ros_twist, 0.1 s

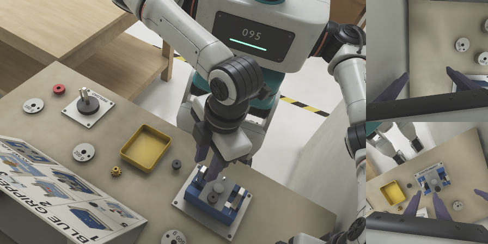R 492 4 161, 0 0 -100, 70 71 0, 40. L 626 241 99, 0 0 -100, 0 -100 0, 128. Camera 811 6 702, -60 -13 -79, -34 93 10

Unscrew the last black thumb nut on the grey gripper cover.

right_twist: {linear: {x: 0.061, y: 0.084, z: -0.032}, angular: {x: -0.04, y: -0.02, z: -1.84}}
right_gripper: {position: 0.040}
left_twist: {linear: {x: 0.000, y: 0.000, z: 0.000}, angular: {x: 0.00, y: 0.00, z: 0.00}}
left_gripper: {position: 0.128}
